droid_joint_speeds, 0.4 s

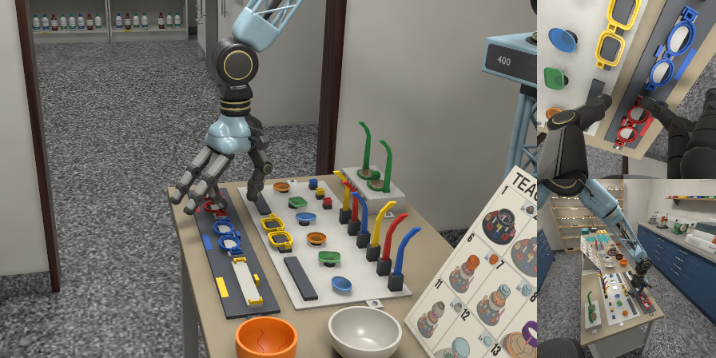R joints 14 57 1 87 4 37 -22, 784 -163 49, 0 6 -100, 100 7 0, 48, tips 0 -37 176, 30 124 157, 0 34 178, -30 124 157. Torso joints 665. Base. Camera 1350 908 630, -47 -78 -41, -86 50 3

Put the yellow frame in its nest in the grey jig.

[-0.43, -0.12, -0.17, 0.25, 0.11, -0.15, 0.60, 0.68, 0.000, 0.000, 0.000, 0.000, 0.000, 0.000, 0.000, 0.000, 0.000, 0.000, 0.000, 0.000, 0.000, 0.000, 0.000, 0.000]
